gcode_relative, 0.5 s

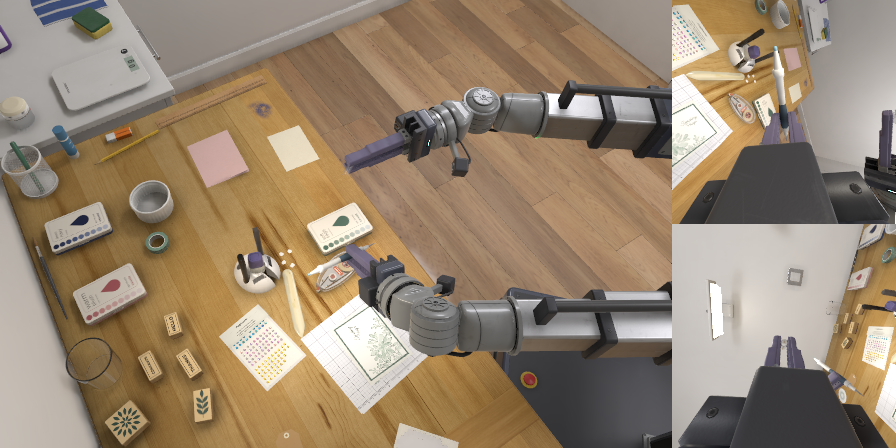R 758 64 373, 77 64 -2, 1 -5 -100, 9. L 730 161 245, 56 -61 -56, 23 -53 81, 11. Camera 677 580 1047, 10 -51 -86, -97 -23 2

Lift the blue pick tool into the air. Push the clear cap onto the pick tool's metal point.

T1 G91 G1 X-10.6 Y2.0 Z4.6 A2.2 B0.7 C1.4 S0.0
T2 G91 G1 X21.5 Y7.9 Z106.6 A-25.6 B-12.5 C22.5 S0.1
